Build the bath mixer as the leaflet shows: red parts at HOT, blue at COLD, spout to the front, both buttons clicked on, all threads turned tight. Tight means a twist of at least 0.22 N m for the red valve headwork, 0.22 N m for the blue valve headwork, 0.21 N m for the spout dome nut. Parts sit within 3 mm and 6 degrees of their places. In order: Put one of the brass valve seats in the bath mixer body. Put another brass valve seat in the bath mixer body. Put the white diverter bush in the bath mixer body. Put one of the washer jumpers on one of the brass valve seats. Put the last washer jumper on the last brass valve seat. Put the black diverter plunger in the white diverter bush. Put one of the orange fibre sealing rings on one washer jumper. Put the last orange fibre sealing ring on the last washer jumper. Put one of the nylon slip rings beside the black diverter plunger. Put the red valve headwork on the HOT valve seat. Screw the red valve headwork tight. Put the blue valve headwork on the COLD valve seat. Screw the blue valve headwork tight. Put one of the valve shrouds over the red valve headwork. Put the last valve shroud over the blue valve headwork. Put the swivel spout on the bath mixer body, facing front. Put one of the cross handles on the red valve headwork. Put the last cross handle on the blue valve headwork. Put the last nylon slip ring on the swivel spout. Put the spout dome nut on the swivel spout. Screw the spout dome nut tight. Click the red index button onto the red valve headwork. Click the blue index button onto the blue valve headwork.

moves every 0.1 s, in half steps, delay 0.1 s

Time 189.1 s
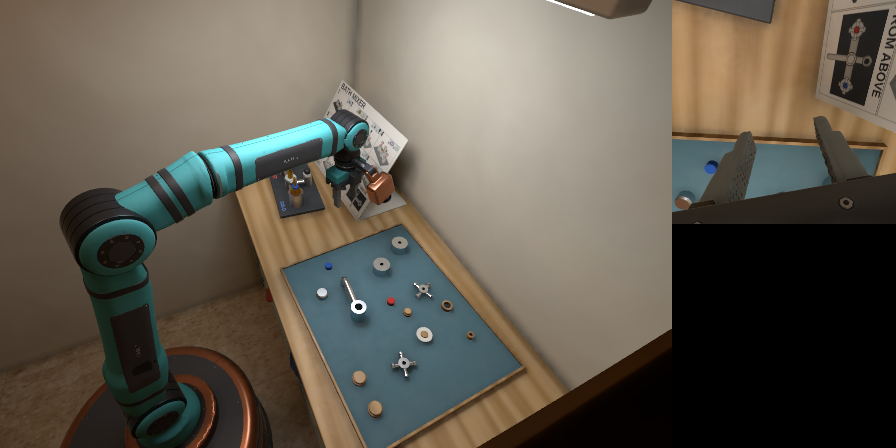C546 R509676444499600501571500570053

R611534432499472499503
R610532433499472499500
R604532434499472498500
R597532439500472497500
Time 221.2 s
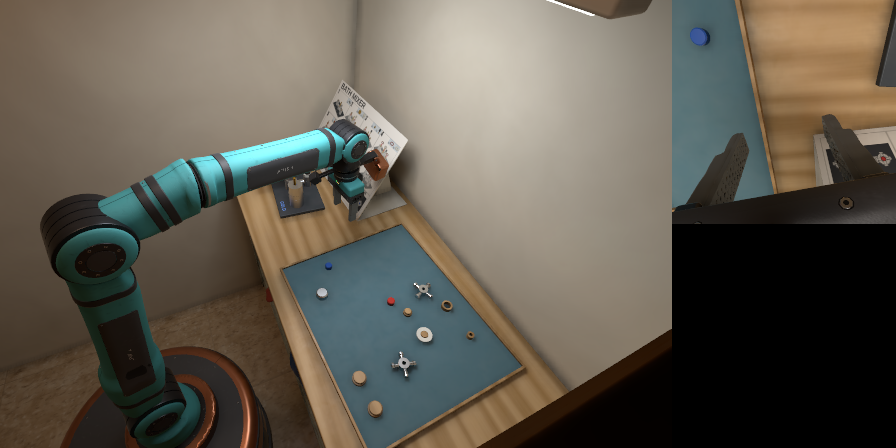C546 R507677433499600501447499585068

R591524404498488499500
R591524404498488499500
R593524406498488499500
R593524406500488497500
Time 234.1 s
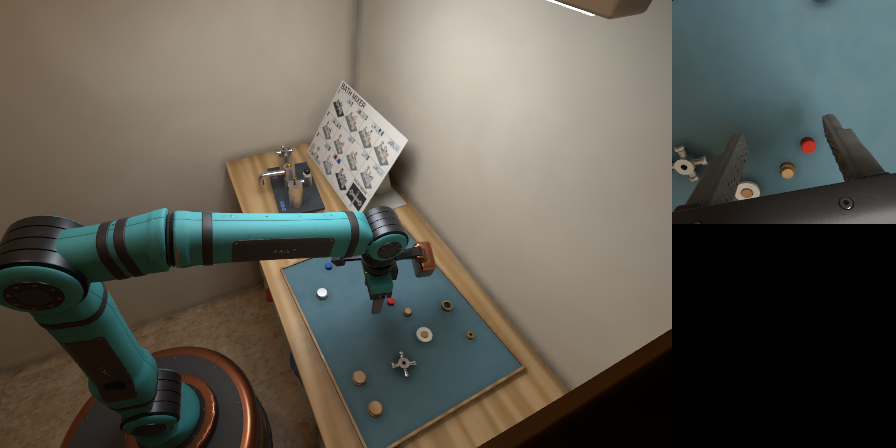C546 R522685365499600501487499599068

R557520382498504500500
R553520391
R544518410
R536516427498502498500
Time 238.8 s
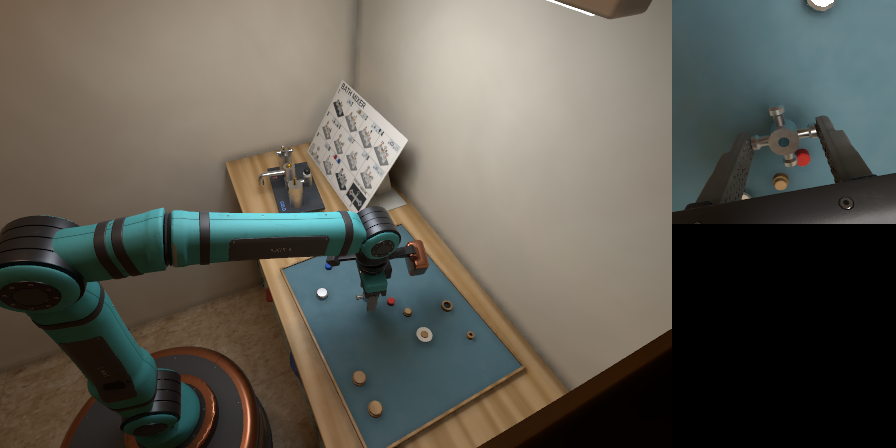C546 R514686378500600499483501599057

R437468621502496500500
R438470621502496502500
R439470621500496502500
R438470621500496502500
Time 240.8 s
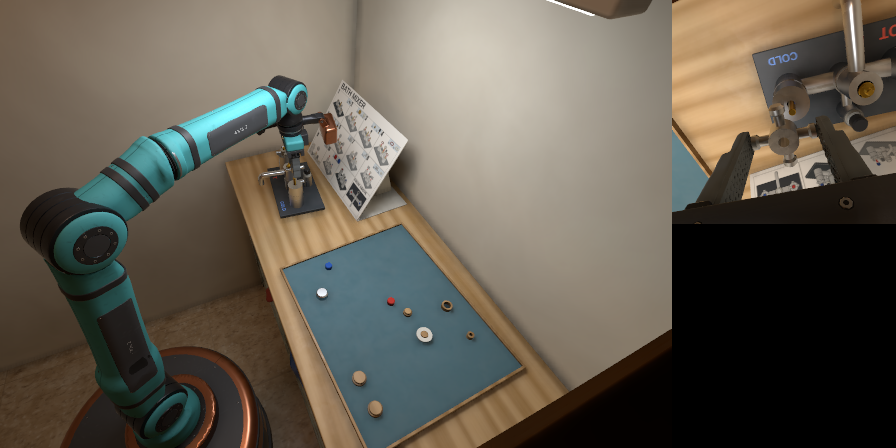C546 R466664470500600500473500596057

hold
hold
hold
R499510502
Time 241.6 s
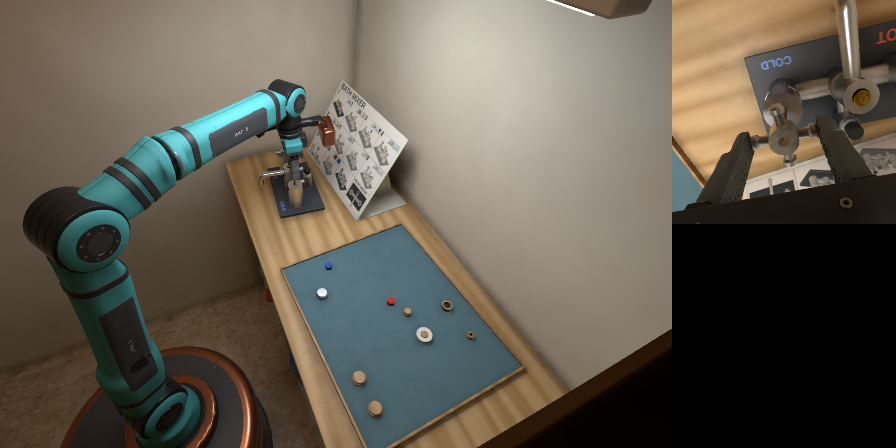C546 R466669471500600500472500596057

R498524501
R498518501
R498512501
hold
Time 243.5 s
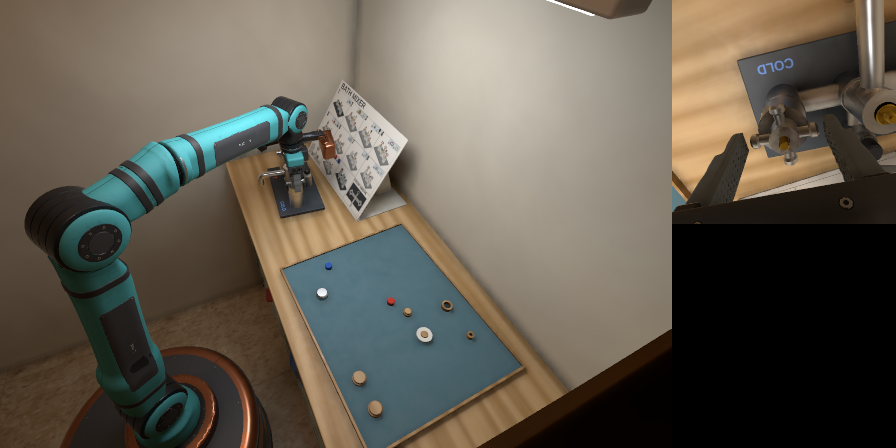C546 R466677471500600500472500596068

R521446471
R543454440
R560470416498500499497
R571492400
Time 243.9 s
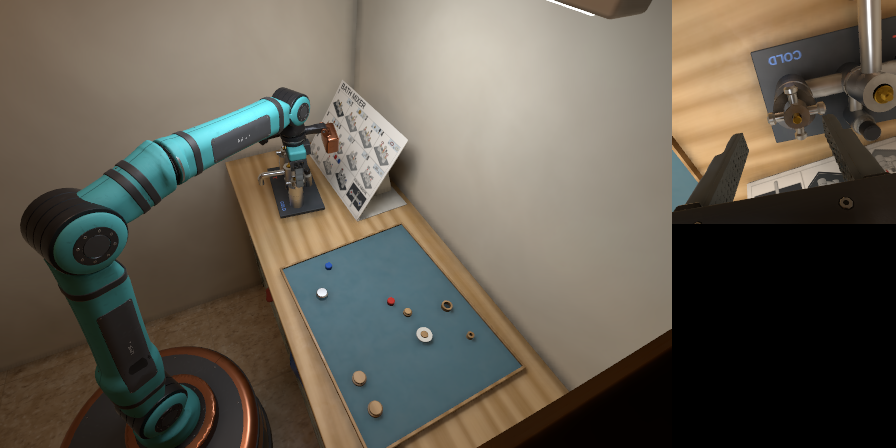C546 R470669464500600500472499596068

R575506395498500499491
R575516393
R575520393500500500493
R575522395
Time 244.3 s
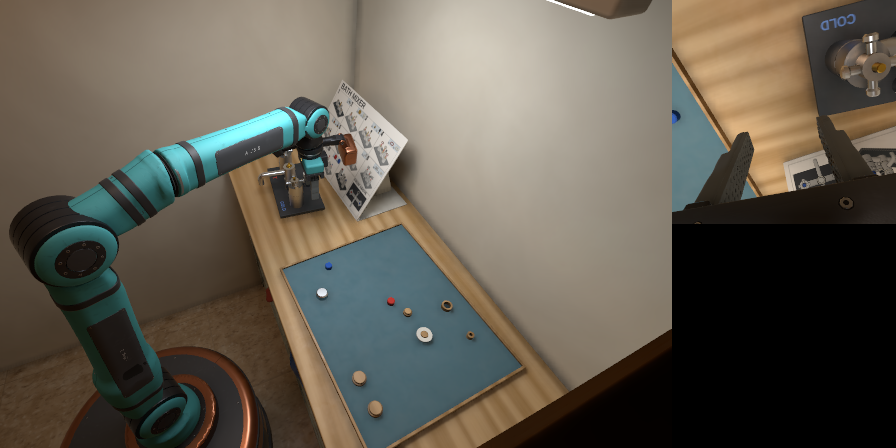C546 R483670446499600500472500596051

R575524395501500498497
R577524395
R577524393
R577524393498500499500
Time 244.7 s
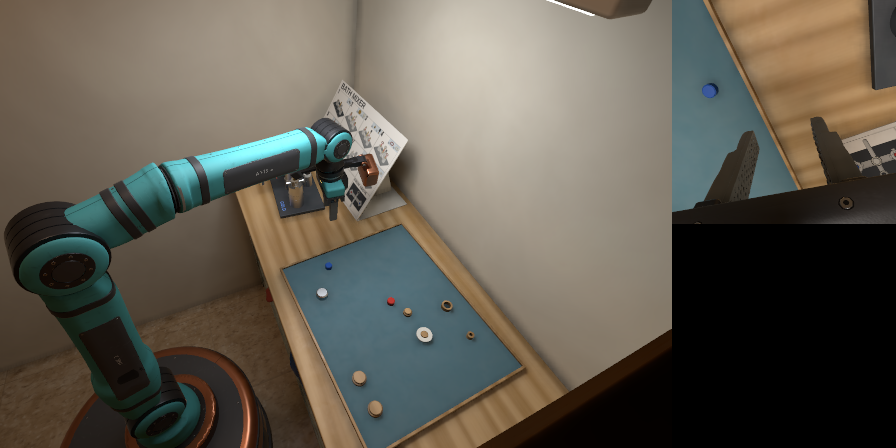C546 R497673428500600501472499596048

R577524393
R577524395
R577524395
R577524393
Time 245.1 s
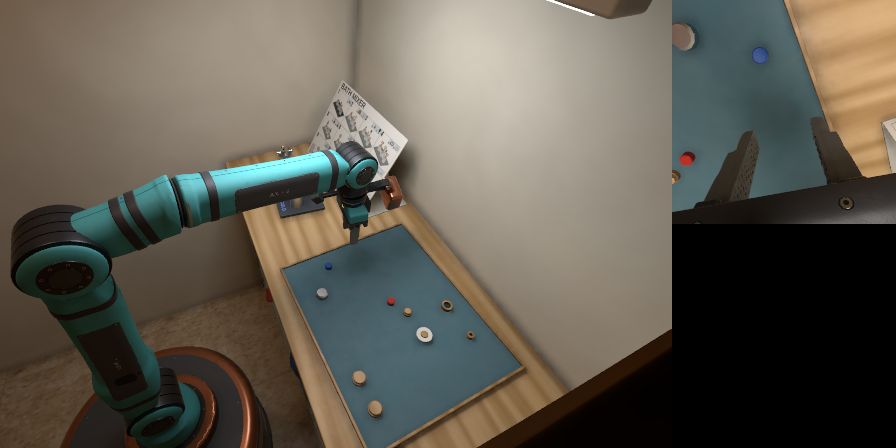C546 R510677410499600501472499596048

R577524393
R577524393
R576524395
R577524393
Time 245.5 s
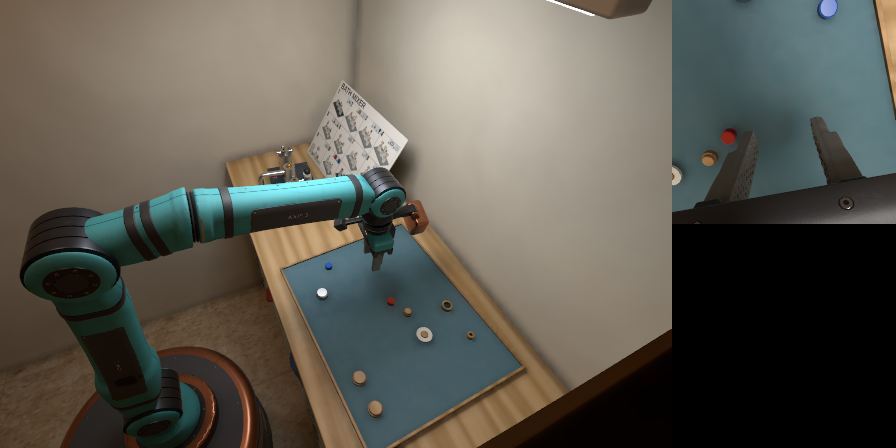C546 R523681391499600501472499596048

R577522393
R577524393
R576524397
R570524404
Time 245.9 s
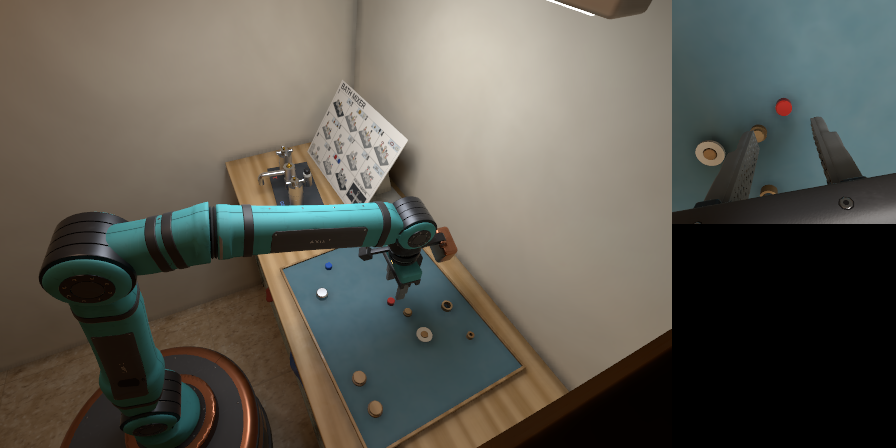C546 R537685373499600501472499596048

R563524414
R552522430
R542520443
R528516462
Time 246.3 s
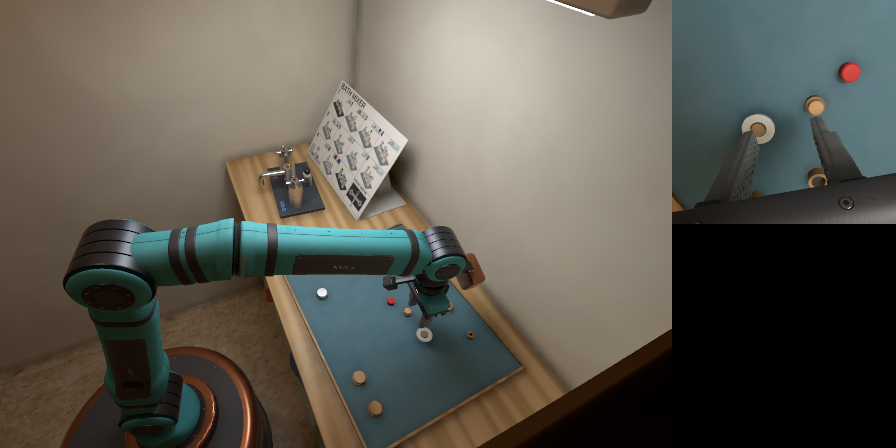C546 R548689358499600501472499596048

R515512477
R507508490
hold
hold
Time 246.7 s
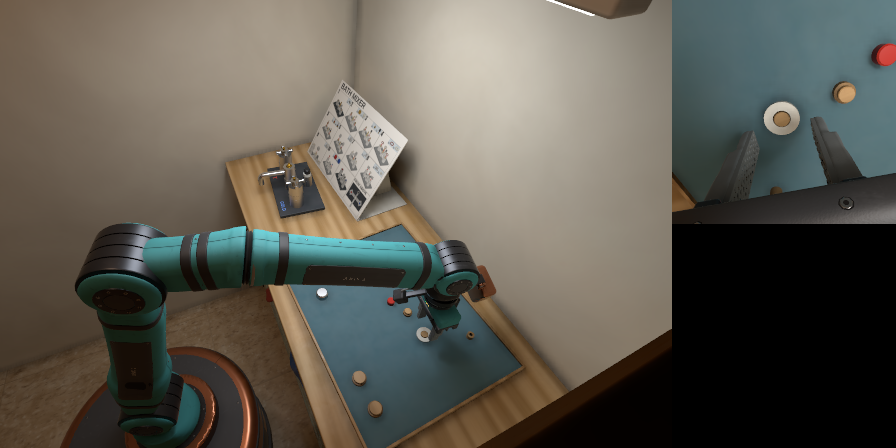C546 R551691354500600500472499596048

hold
R498514501
R498528501
R498542501
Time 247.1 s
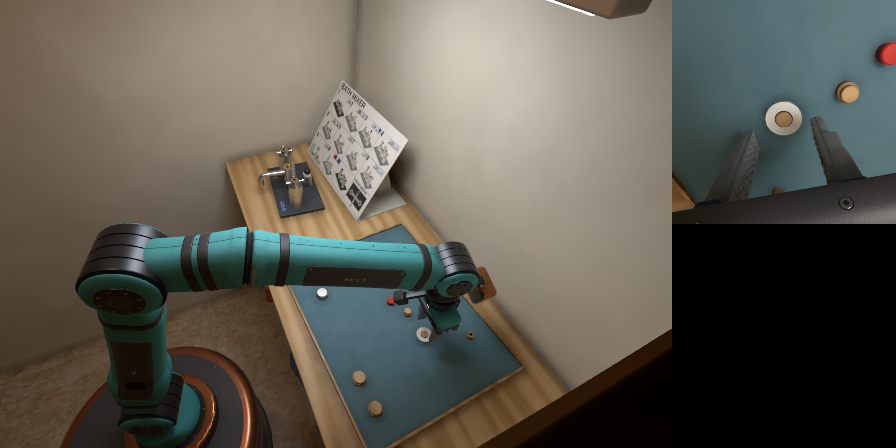C546 R551693354500600500472500596048

R498544501
R498534501
R500524500
hold
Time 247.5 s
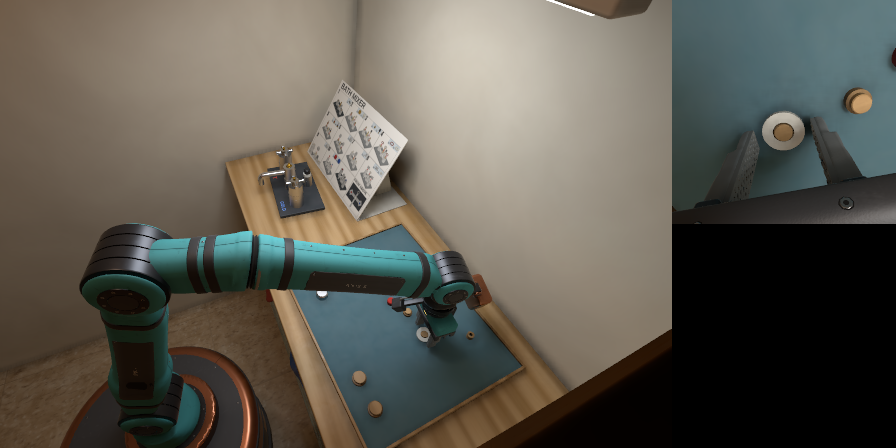C546 R551699354500600500472500596048

hold
hold
R498500501500500500478
hold
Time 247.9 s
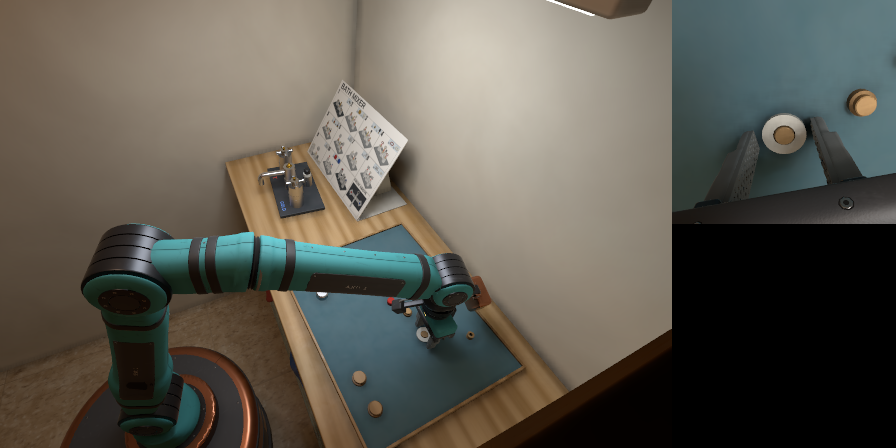C546 R551700354500600500472500596047

hold
hold
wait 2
R497486503
R496472507
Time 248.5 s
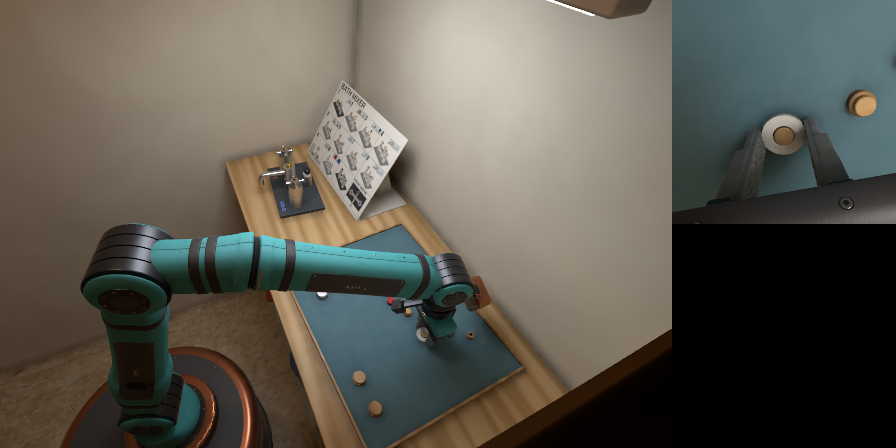C546 R551700354500600500472500596036

R481458528
R464454552
R445454580
R433460599
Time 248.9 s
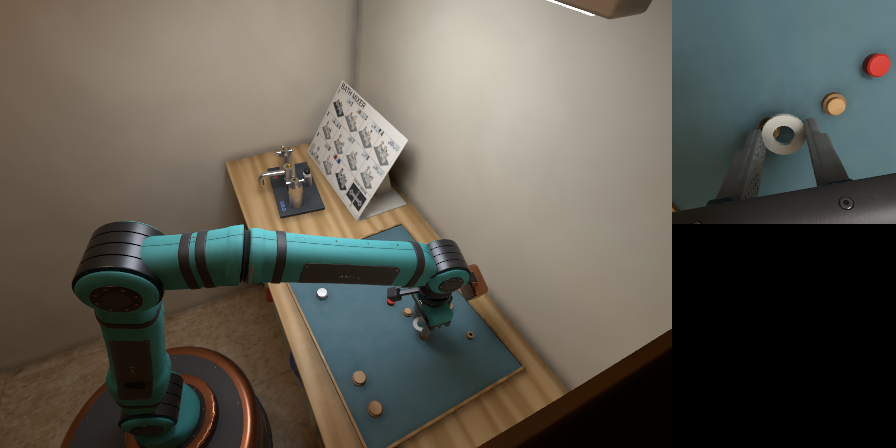C546 R546692361500600500472500596036

R426468610500500500500
R425474613
R425478613
R424480615
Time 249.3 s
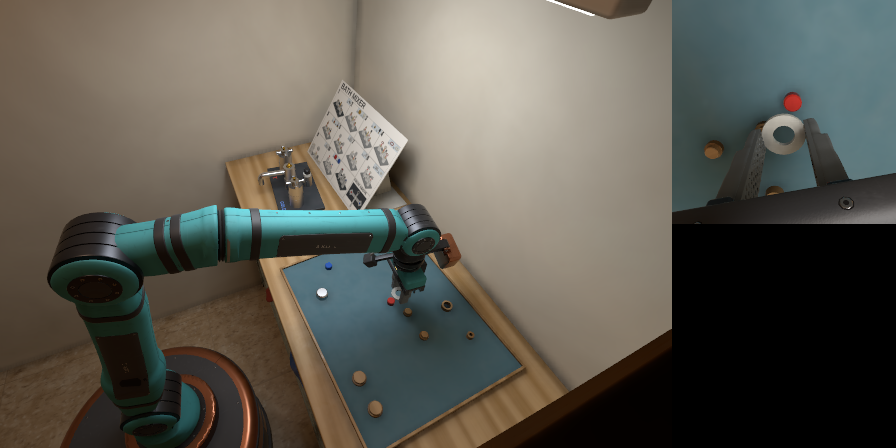C546 R533687380500600500472500596036

R422482615
R422480615
R422480615
R422480615
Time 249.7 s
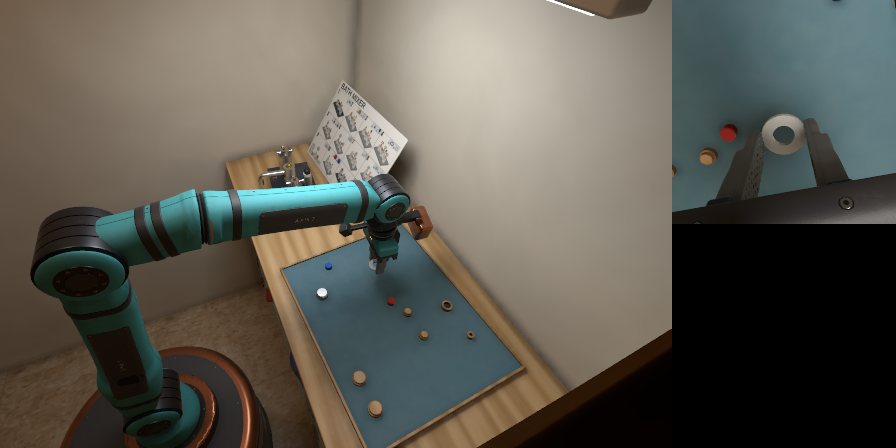C546 R520684400500600500472500596036

R422480617
R422480617
R424482617
R424482615
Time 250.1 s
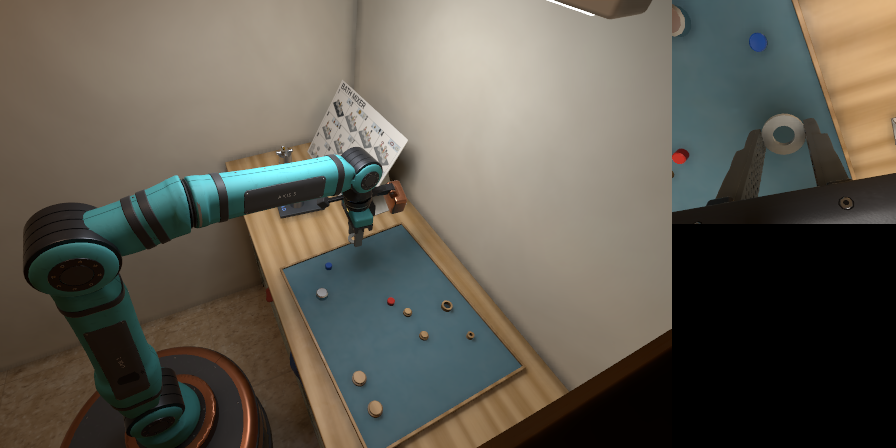C546 R507680419500600500472500596036

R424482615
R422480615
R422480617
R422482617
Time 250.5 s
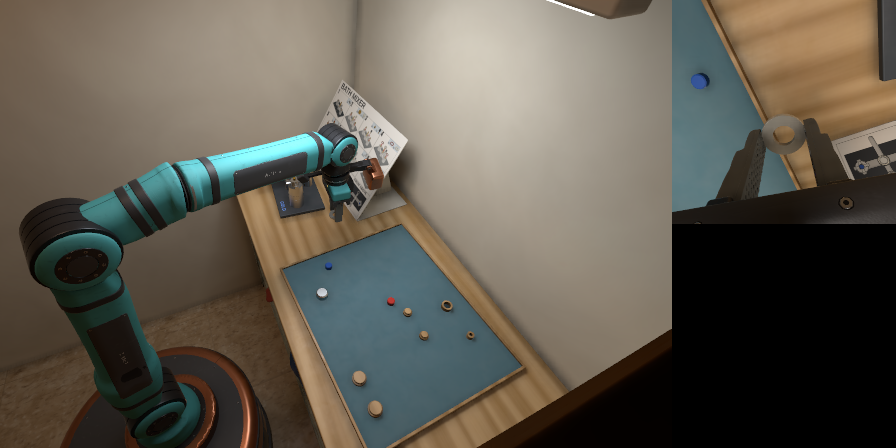C546 R494676439500600500472500596036

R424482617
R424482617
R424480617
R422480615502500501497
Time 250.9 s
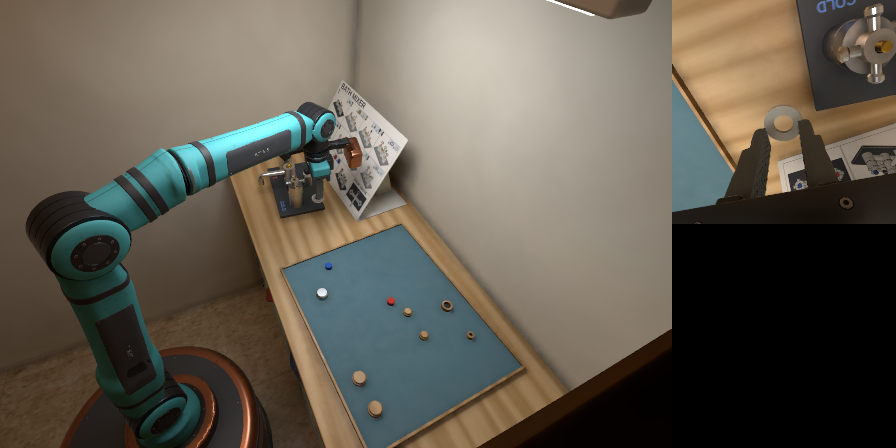C546 R481673459500600500472500596026

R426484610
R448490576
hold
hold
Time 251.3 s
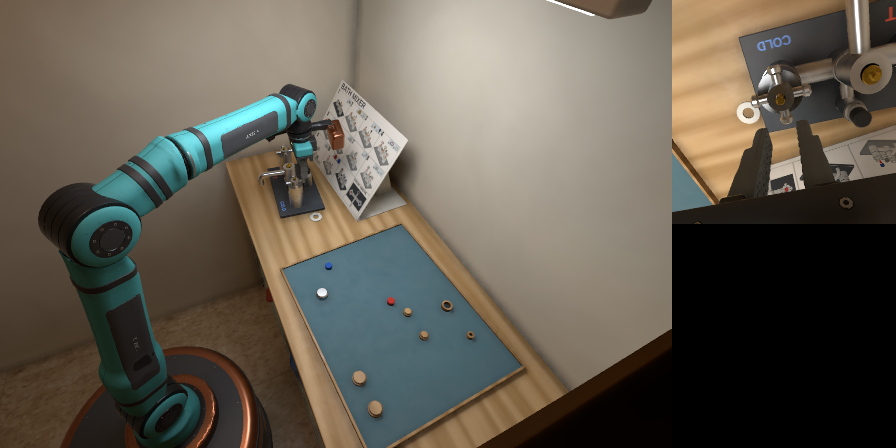C546 R471671473500600500472500596024

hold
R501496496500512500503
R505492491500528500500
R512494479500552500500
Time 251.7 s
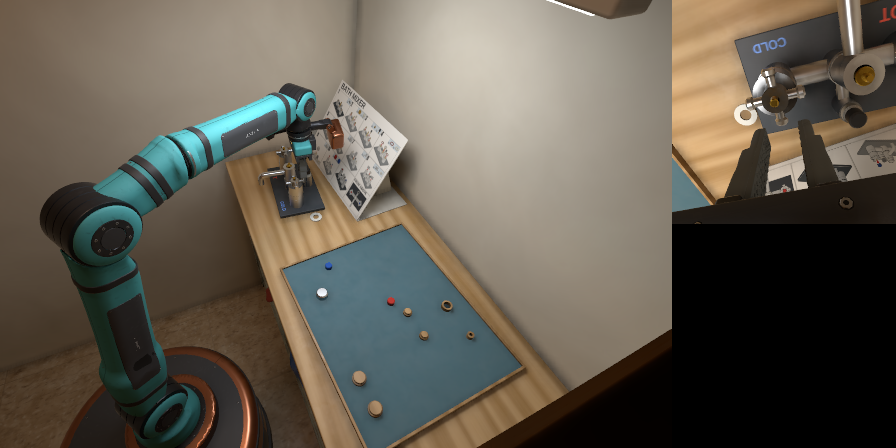C546 R472670473500600500478500597027

R520504466500572500500
R527518453498584500500
R534530445498588500510
R535548446498588500500
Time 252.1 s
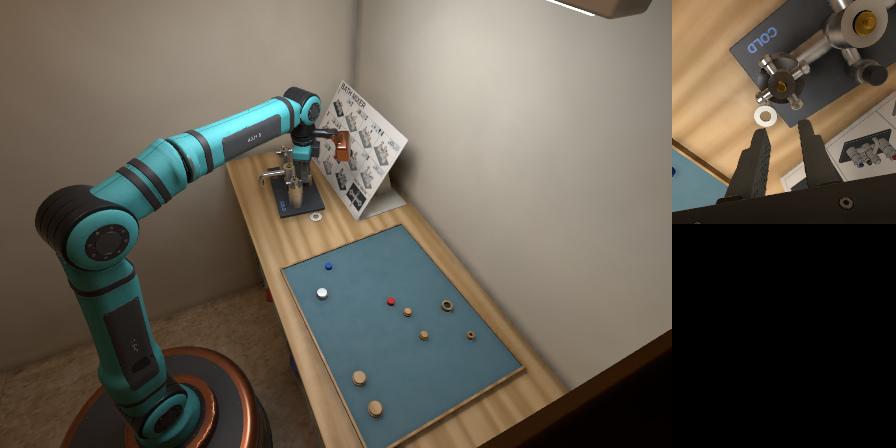C546 R476672466500600500524500597037

R529564452500588500508
R521576466500588500500
R512576477499588498503
R506570488499588498500
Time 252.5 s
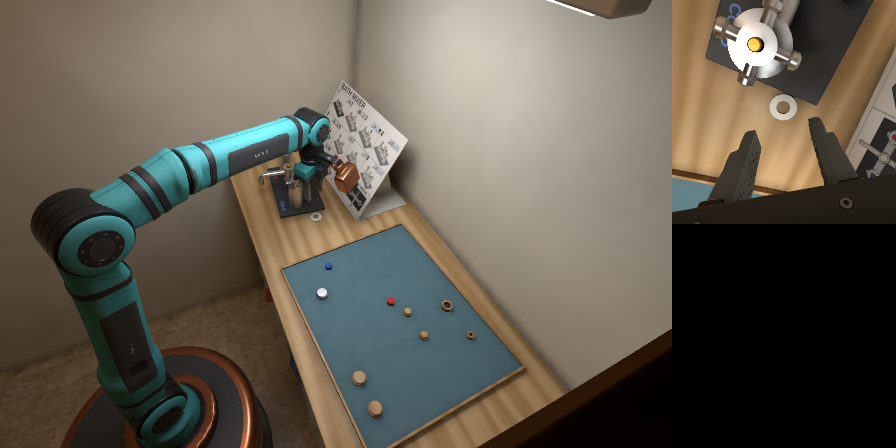C546 R481684459499600500570500572048

R501562496499586499500
R498552499500572500500
R498542499499554502500
R498528499500530500500
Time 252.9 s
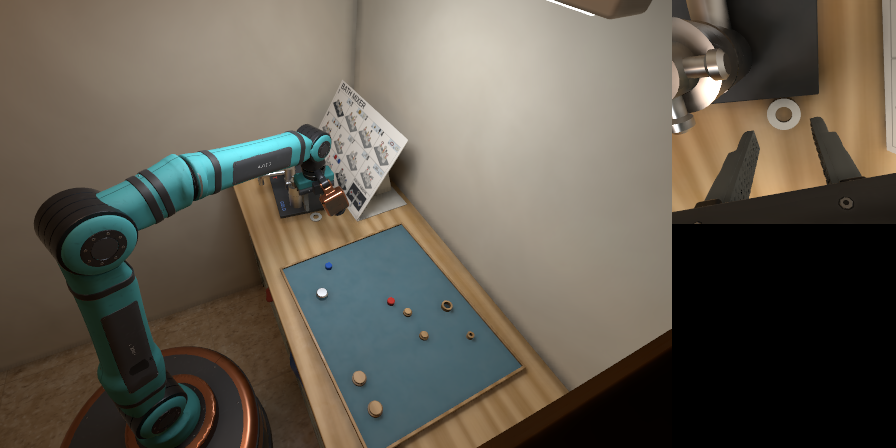C546 R481693458500600500594500534048

R497518501
hold
R498504501
hold
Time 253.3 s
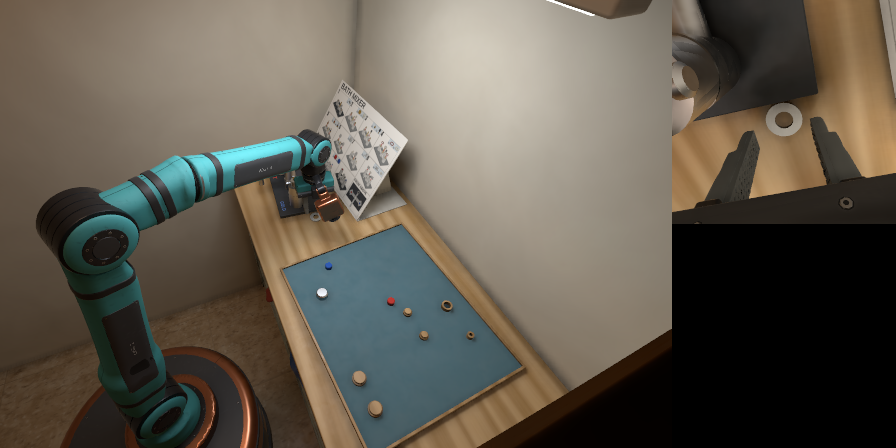C546 R481696458500600500596500528048

hold
R498512501
R498522501
R498532501
R498532501
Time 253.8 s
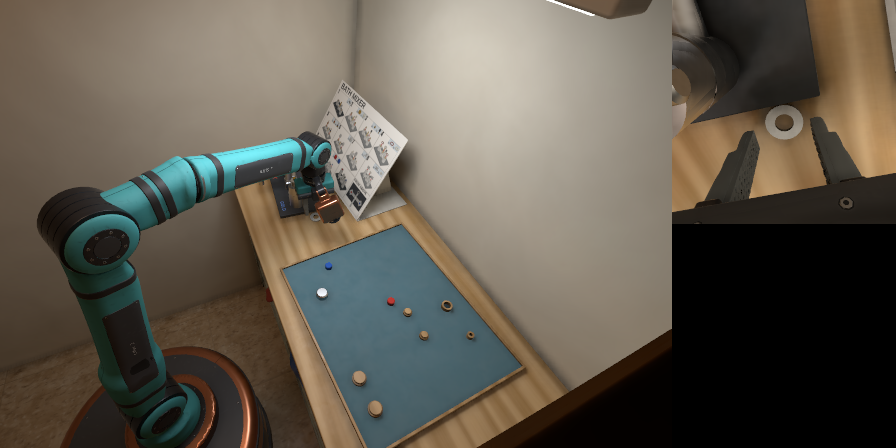C546 R481698458500600500596500529048

R498530499
R498524499
R499518502
R499512502
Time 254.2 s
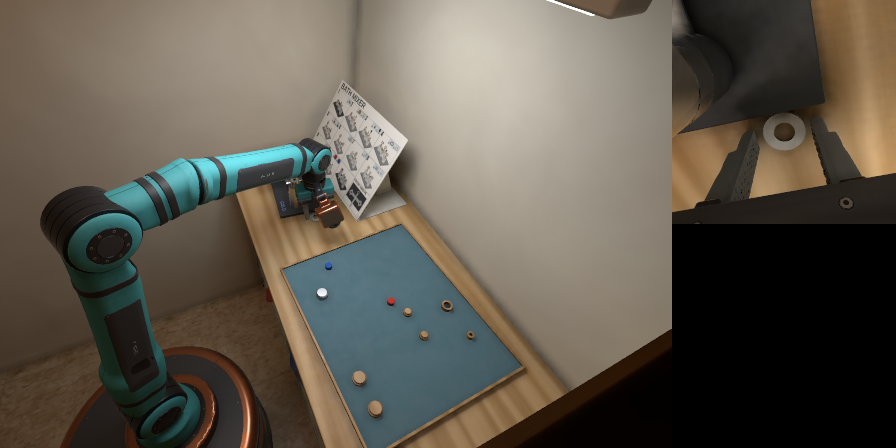C546 R481703458500600500596500529048

hold
hold
R498502501500500500478
hold
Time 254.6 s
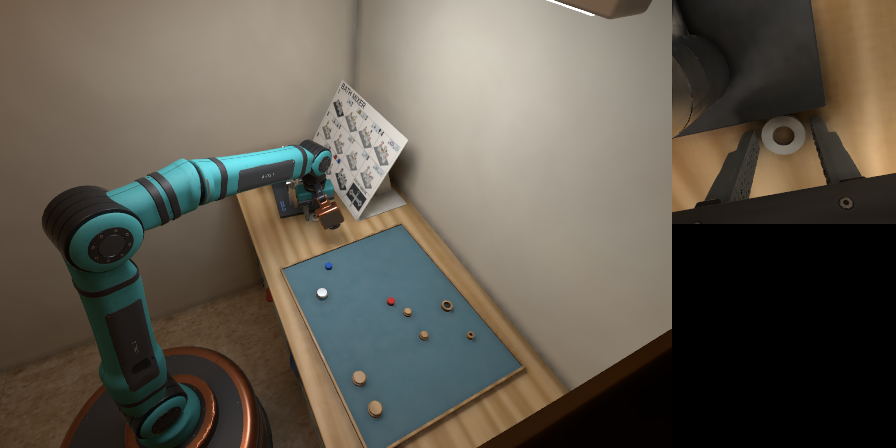C546 R481704458500600500596500529042

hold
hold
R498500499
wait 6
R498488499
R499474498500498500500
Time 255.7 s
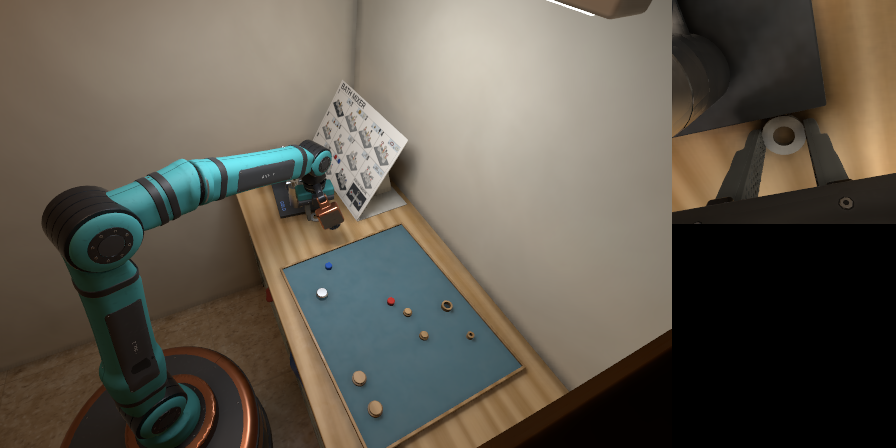C546 R481703458500600500596500529036

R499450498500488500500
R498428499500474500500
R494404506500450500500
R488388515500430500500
